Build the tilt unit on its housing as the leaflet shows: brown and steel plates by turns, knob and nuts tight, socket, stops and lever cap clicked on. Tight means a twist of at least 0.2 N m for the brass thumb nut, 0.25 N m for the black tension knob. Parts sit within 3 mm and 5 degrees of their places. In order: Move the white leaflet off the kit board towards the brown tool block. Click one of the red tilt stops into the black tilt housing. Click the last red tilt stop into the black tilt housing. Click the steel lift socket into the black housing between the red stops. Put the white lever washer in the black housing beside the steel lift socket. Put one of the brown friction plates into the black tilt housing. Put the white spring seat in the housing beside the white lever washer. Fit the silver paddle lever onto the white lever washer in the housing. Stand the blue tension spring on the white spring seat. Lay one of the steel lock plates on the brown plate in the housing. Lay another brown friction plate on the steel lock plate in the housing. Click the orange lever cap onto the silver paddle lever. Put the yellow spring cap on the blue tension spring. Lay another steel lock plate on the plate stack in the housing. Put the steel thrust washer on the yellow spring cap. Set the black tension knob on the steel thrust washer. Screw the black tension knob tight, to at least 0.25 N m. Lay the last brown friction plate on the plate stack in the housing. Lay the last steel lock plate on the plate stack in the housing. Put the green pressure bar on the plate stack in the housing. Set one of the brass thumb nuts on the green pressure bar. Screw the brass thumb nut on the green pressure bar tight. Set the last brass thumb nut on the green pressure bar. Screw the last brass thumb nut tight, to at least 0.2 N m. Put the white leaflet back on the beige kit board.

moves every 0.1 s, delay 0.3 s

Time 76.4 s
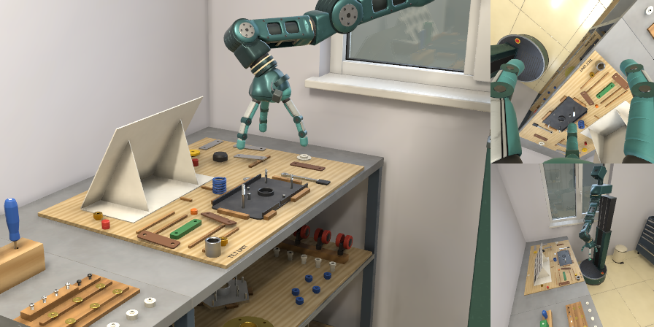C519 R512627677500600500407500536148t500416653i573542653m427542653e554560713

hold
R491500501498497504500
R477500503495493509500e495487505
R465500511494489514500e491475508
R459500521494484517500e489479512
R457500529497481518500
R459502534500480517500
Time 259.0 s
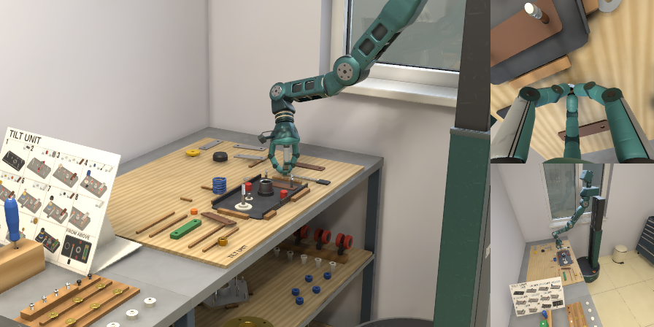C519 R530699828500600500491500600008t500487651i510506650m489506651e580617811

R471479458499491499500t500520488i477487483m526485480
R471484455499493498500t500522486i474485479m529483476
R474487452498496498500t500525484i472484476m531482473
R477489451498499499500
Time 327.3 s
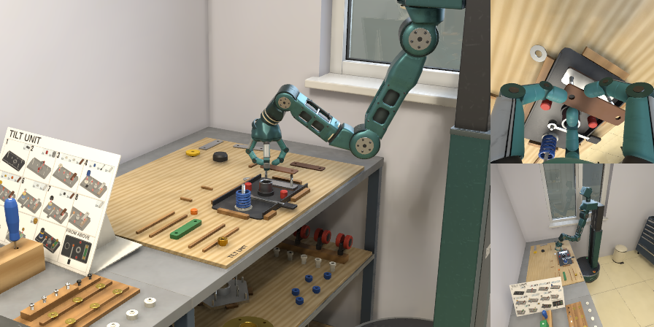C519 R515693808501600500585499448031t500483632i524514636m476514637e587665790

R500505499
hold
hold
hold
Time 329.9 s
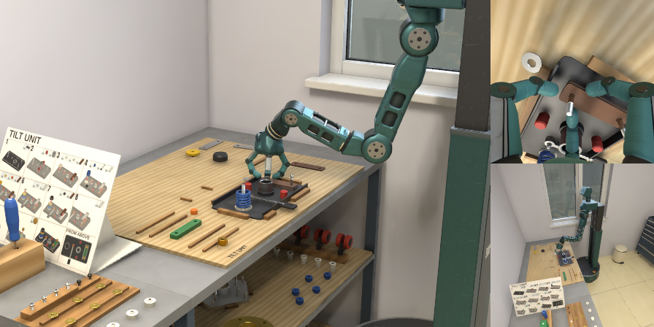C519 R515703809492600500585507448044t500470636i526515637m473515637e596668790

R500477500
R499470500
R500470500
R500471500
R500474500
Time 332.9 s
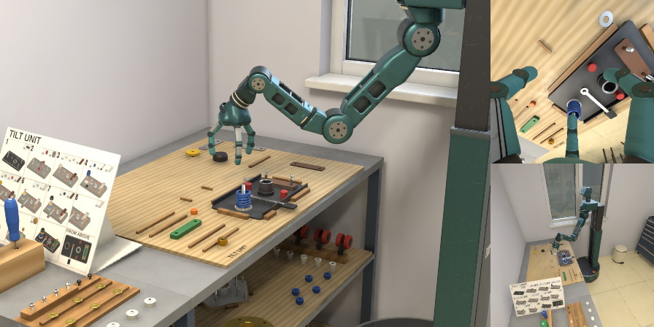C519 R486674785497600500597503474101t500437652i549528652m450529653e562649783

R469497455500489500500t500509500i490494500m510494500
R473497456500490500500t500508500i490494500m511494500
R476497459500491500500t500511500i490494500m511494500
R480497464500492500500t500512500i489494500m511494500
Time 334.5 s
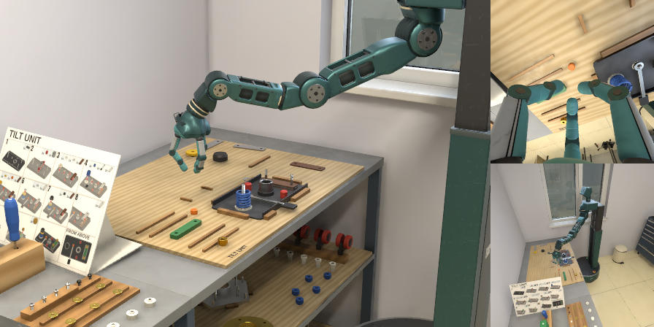C519 R462673750500600501600500502032t500474653i520512652m479512652e544621766

R500524500e500521500
R500520500e500520500
R500519501e500520500
R500519501e500520500
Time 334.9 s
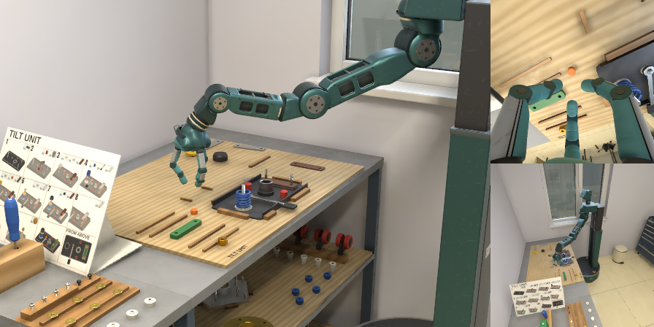C519 R462684750500600501600500502033t500475653i521512652m478513653e544630766

R500516500e500519500
R500509500e499515500
hold
hold
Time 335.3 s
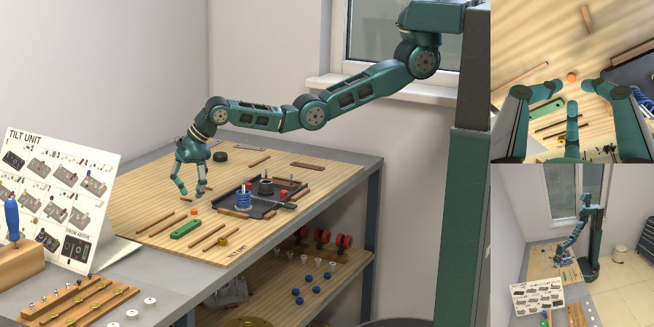C519 R462691750500600501600500502033t500475653i521512652m478513653e544638766

hold
hold
R500511499500499500500
R500521499
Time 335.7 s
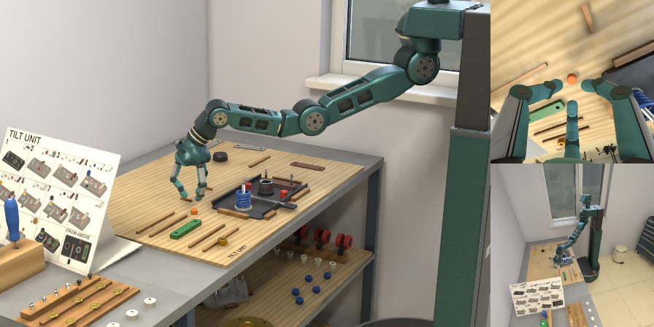C519 R462691750500600501600500502033t500475653i521512652m478513653e544640766

R501524499
R500520499
R500516500
R500511500
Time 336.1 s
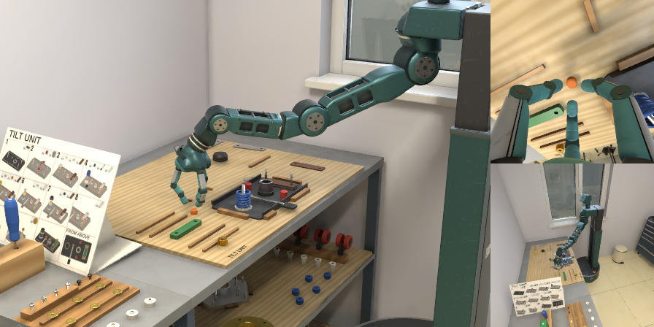C519 R462697750500600501600500503033t500475653i521512652m478513653e544641766

R500506501
R500502500
hold
hold
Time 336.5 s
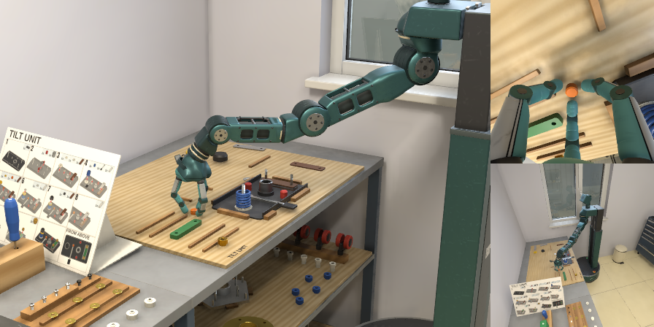C519 R462702750500600501600500503033t500475653i521512652m478513653e544641766

Rt500506500i496498500m504497500
hold
Rt500506500i496498500m505497500
Rt500506500i496498500m505497500
Rt500506500i496498500m505497500
Rt500506500i496498500m505497500
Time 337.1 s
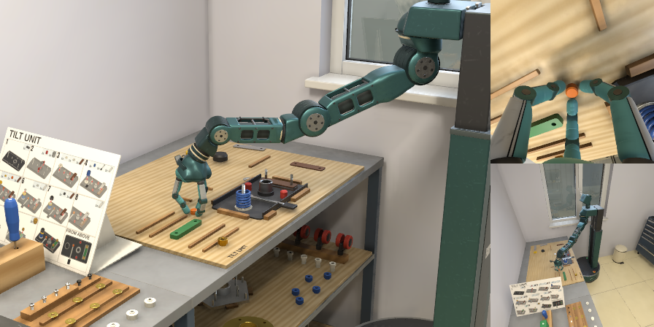C519 R462702749500600500600500503024t500481653i518510652m482511653e544641766

Rt500500499i500500499m506497500
Rt500506496i492496496m509495495
Rt500517490i479488487m522487485
Rt500527484i468482476m532481473
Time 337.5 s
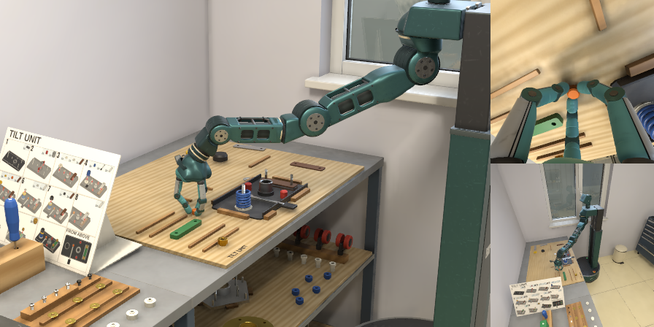C519 R462702749500600500600500503017t500486653i515509653m484509654e544641766

Rt500527483i467481473m534480471
hold
hold
R500489500
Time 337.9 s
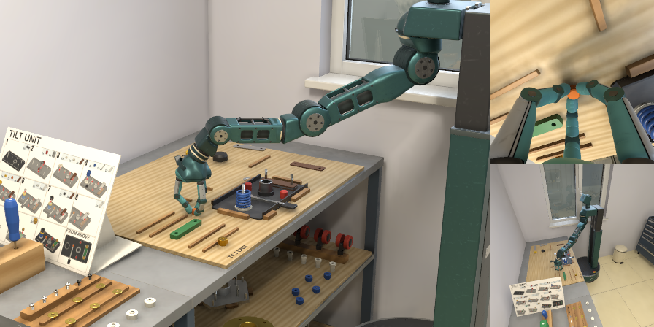C519 R462703750500600501600500503012t500488651i513508651m486508652e544641766

R501478501
R505469504500501500500
R511468508500503499500
R517471512500505499500
R523476516500506500500
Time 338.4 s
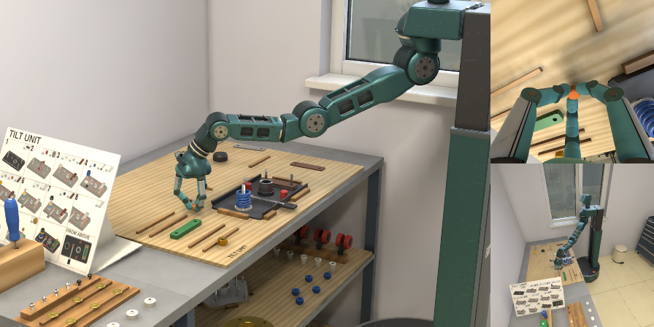C519 R463695750500600501600500503012t500488651i513508651m486508652e545643767

R529481519500507500500
R533485522500508499500
R538491524500510498500
R543497526500511499500
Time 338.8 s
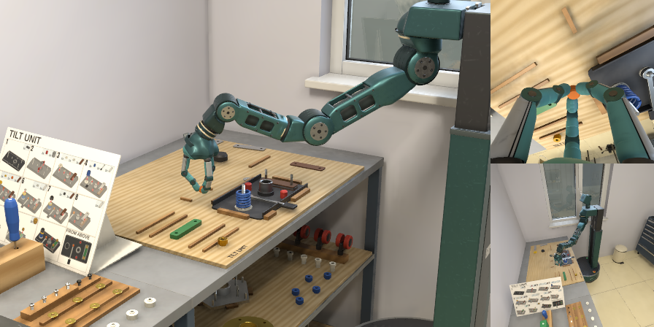C519 R471685755499600500600501496012t500488651i513508651m486508652e550652769

R546506526500512499500
R546514524500511499500
R536523518500509498500
R524528512501506498500
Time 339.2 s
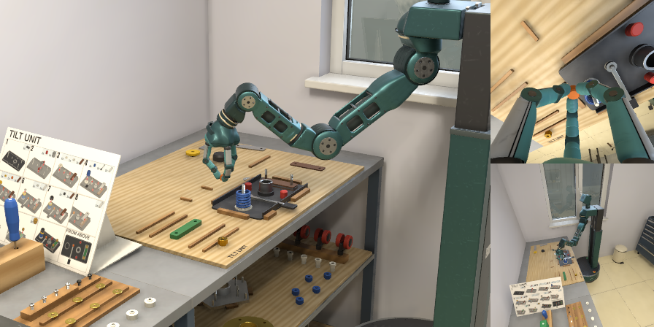C519 R487682766499600500598501481012t500488651i513508651m486508652e559665774

R511520506501503499500i468482474m535480470
R503508502
R500501500500500499500
hold
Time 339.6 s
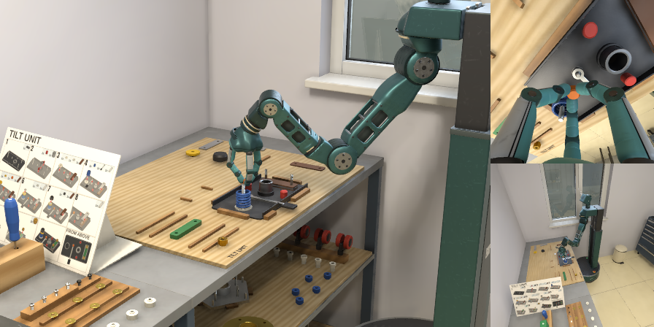C519 R500691772500600500596500470012t500488651i513508651m486508652e569674776

R500501500
R500506504
R501510508
R501510507499500500500
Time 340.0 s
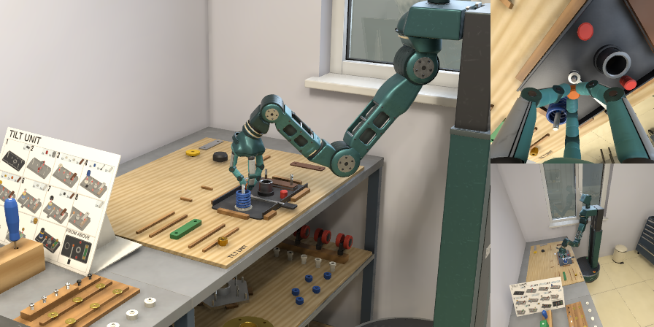C519 R501692772501600500595499470012t500488651i513508651m486508652e569674776

R500508503
R500507500
R500506500
hold
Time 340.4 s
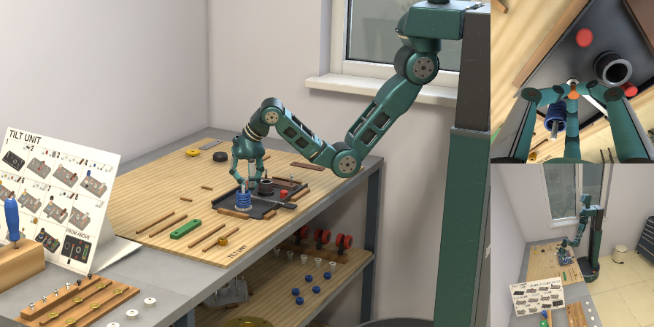C519 R501696775501600499595499470012t500488651i513508651m486508652e571676778

R500501500
hold
hold
R500503500
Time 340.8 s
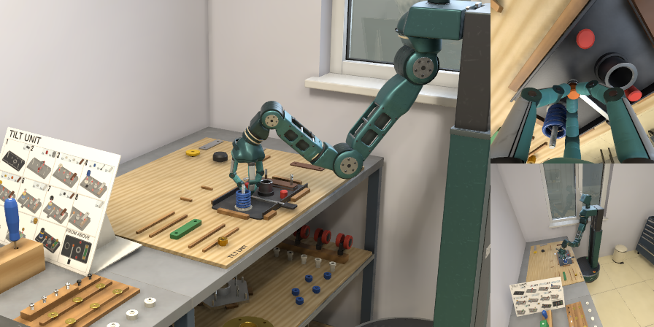C519 R501697775501600499595499470012t500488651i513508651m486508652e571676778

R500507500
R500508500
R501509500t500525484i467483474m535481470
R501509500500500500500i467483474m535481470
Ri467483474m535481470
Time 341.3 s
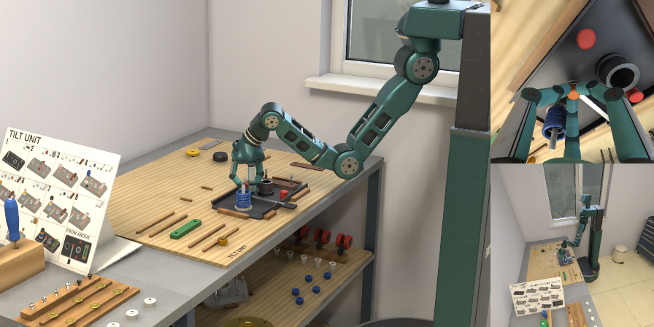C519 R501698775500600499595499470012t500488651i513508651m486508652e572677778

Ri467483474m535481470
Ri467483474m535481470
Ri467483474m535481470
R501502500i467483475m535481471
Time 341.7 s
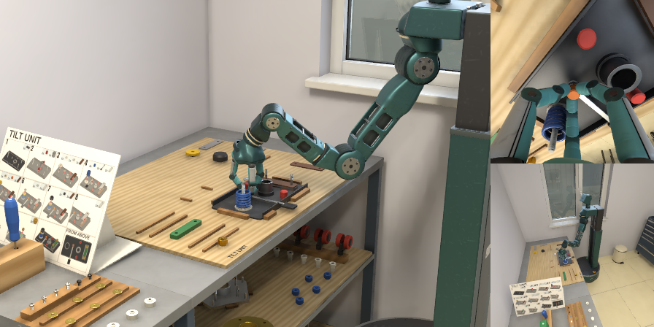C519 R501699775499600499595501470012t500488651i513508651m487508652e572677778

R501497500i467483474m535481470
R500496500i467483474m535481470
Ri467483474m535481470
Ri467483474m535481470
Ri467483474m535481470
Rt500519489i474486482m528485479
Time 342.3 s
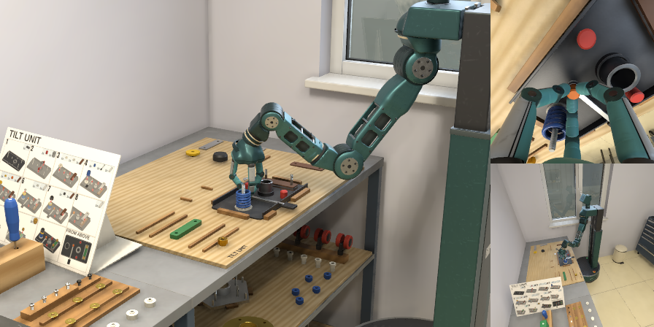C519 R501698775501600499595499470012t500488651i513508651m487508652e572677778

R501498500t500507497i490495496m511494495
R501500500t500499500i501500500m500500501
Rt500499500m499500500
Rt500499499i501501499m499501499
Rt500499499i501501499m499501499
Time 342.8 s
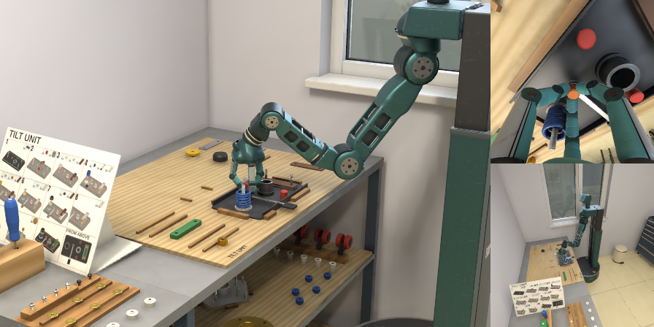C519 R501698775500600499595500470014t500487652i514508652m485508653e572677778

R500501500t500494499i504503499m496502499
Rt500492500i506503500m495503499
Rt500494501i504502501m496502500
Rt500497501i504502502
Ri504502502m500500501
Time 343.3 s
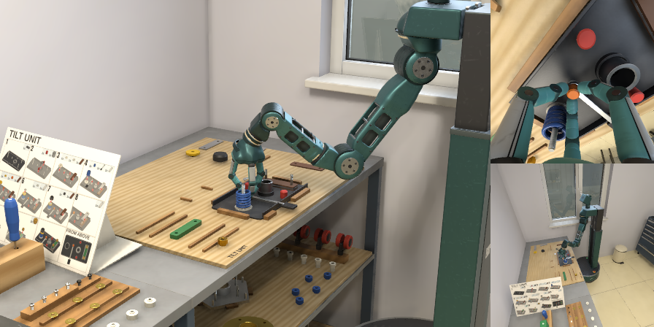C519 R501698775500600499595500470022t500482651i517510651m482510652e572677778

R501498501i504502502
R501489501i505503502
R501479501
R501472500
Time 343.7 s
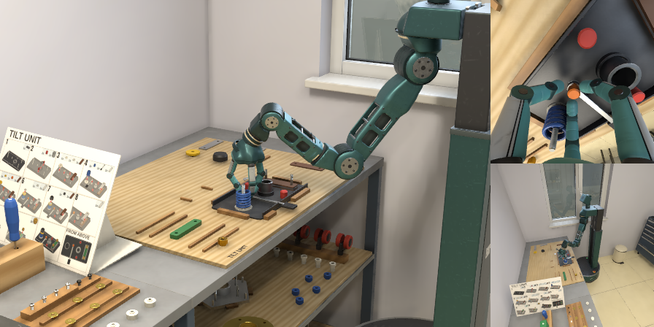C519 R501698774500600499595499470029t500477652i519511652m480512653e572677778

R500470500i498499499
R500471500
R500474500
R500484500
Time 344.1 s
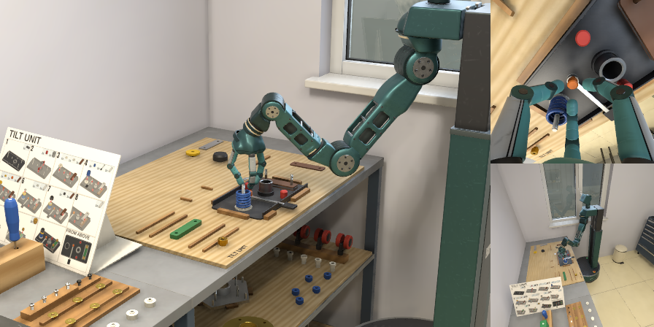C519 R501688775500600499595500470032t500477652i523513653m480512653e567673778

hold
R500500500
hold
hold
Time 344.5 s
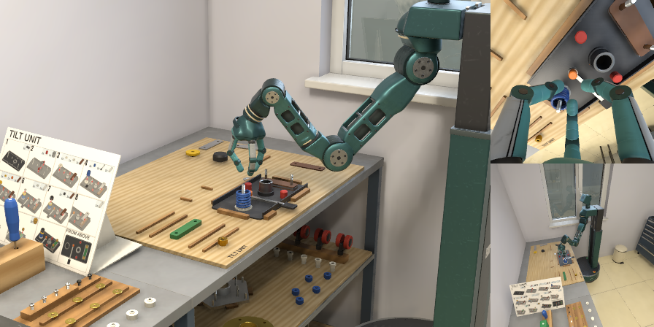C519 R501681775500600499595500470030t500477652i521512652m480512653e563670777

Rt500508501i498499502m501500502
Rt500527499i500500506m503499505
Rt500546490i496497508m504498508
Rt500545484i499499507m500500507
Rt500530485i494497502m504497502
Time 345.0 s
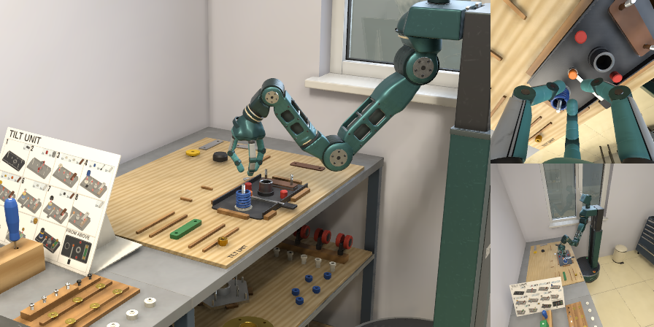C519 R501681775500600499595500470018t500495653i521512657m480511657e563670777

Rm505497500
Rt500504497i496498500m504498500
Rt500496503i496498497m504498497
Rt500485510i494497486m505497485
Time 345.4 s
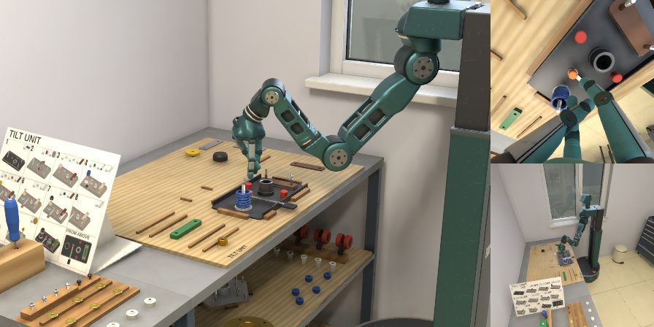C519 R501681775500600499595500470031t500533637i517510661m483510661e563670777

Rt500477512i495497466m502499466
Rt500475511i505503458m494504458
Ri509505468m491505469
Rt500483509m499501481
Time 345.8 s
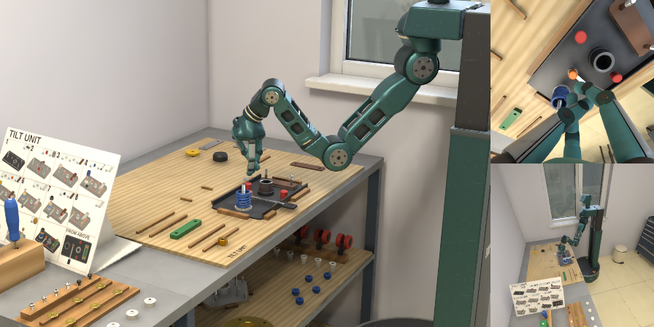C519 R501681775500600499595500470014t500524641i509505640m489506639e563670777

Rt500490504i503502496m497501497
Rt500495502i502501498m498501498
R498500502
R490500510500503503500t500498501
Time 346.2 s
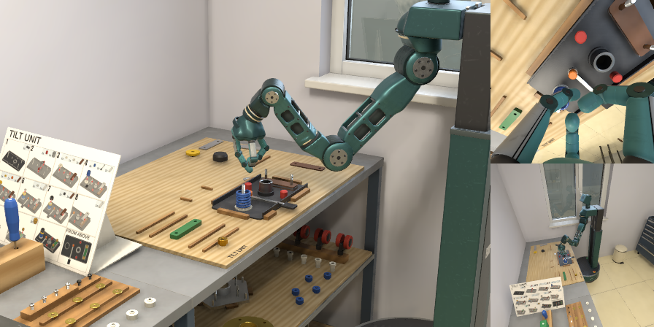C519 R501681775500600499595500470011t500504651i516509615m484509615e563670777

R480500520500505506500i500500499m500500499
R471500530500507508500
R467500537500508510500
R466500541500508511500
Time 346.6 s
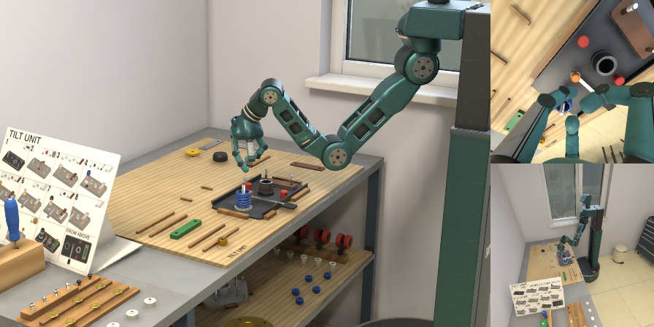C519 R496681779496600499594503467010t500500653i517510613m483510613e563669779

R468500543500508511500
R470500544501509511500
R472500545502509511500
R474500546502508511500
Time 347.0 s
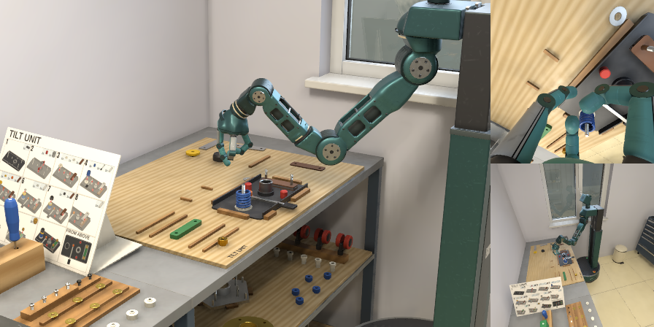C519 R482681795483598500588516456010t500500653i517510613m483510613e560667787

R476501547502508511500
R477501549502508510500
R479500550503508510500
R481500550503508510500
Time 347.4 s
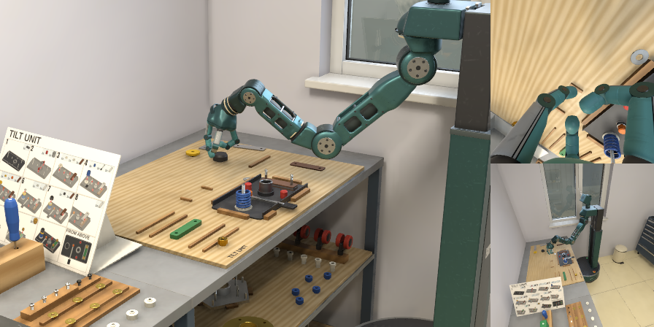C519 R471681814469595505579529446010t500500653i517510613m483510613e559666794

R484501550503508510500
R486501551503507510500
R487501552504507509500
R489501553504508509500
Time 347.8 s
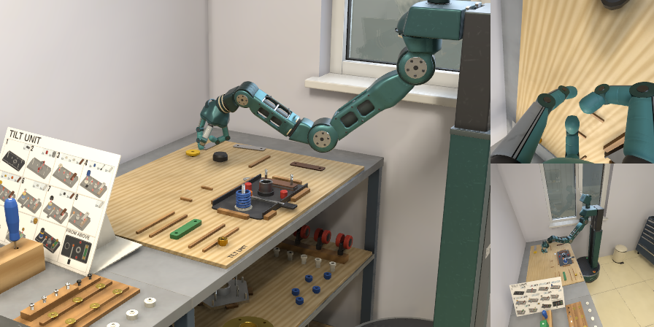C519 R461681838456589514567542438010t500500653i517510613m483510613e557662802

R491501553504508509500
R493502552504507509500
R494502551504507508500
R496503546504506507500
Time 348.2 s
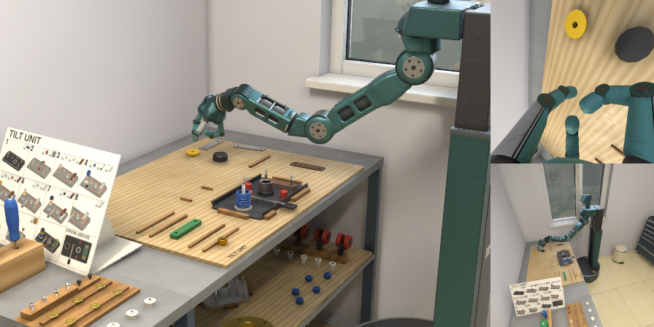C519 R457682861448582523554553434010t500500653i517510613m483510613e556658811

R498503537504505506500
R499502521
hold
hold
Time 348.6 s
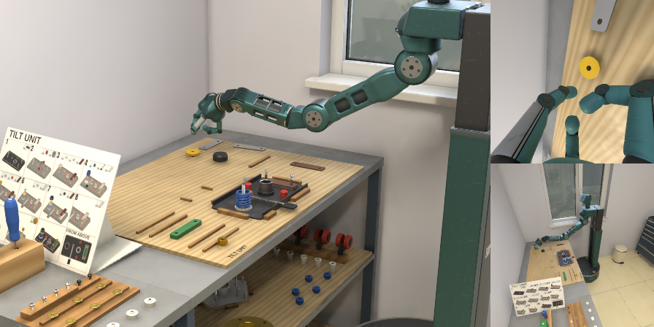C519 R455683879443576531544560433010t500500653i517510613m483510613e555651818

hold
R500501500
R500506500e500505500
R500513500e500514500
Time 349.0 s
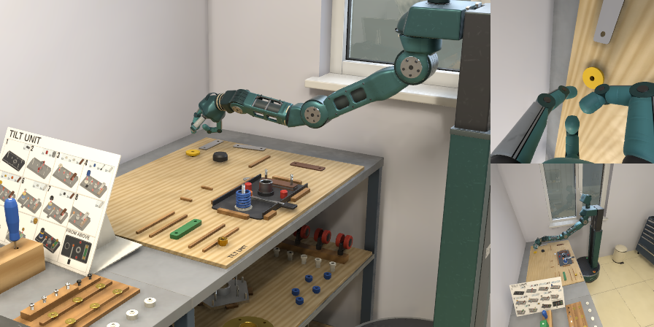C519 R455683879443576532543561433010t500500653i517510613m483510613e555650819

R500520500e500521500
R500522500e500523500
R500518500e500518500
R500510500e500510500
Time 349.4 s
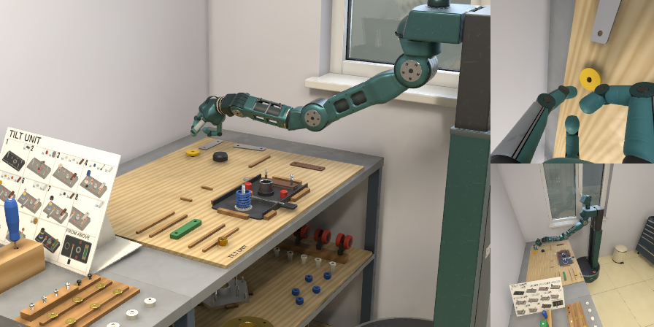C519 R455689879443576532543561433010t500500653i517510613m483510613e555655819

hold
hold
hold
hold
